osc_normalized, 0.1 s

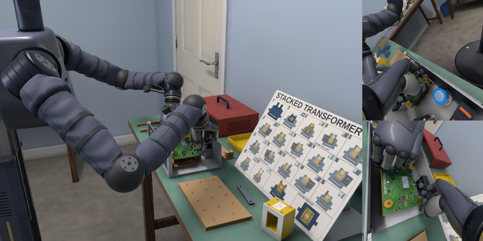R 545 -110 888, 0 0 -100, 59 81 0, 4, tips 10 35 123, 25 56 125, 6 52 124, -10 40 60, -21 40 55. L 450 7 888, 0 0 -100, 36 93 0, 7, tips 20 -34 124, 25 -59 125, 6 -52 124, -9 -40 59, -21 -40 54. Base. Camera 244 -1077 1397, 22 90 -37, 97 -24 -2

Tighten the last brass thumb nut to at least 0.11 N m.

[0.000, 0.000, 0.000, 0.000, 0.000, 0.000, 1.00, 0.007, -0.001, 0.001, -0.001, -0.007, -0.003, 0.000, 0.000, 0.000, 0.001, 0.003, -0.010, 0.000, 0.000, 0.000, 0.000, 0.000, 0.000, 0.000, 0.000, 0.000, 1.00, 0.000, -0.005, -0.006, -0.003, 0.011, -0.007, 0.000, 0.000, 0.000, 0.000, 0.000, 0.000, 0.000, 0.000, 0.000, 0.000, 0.000, 0.000]
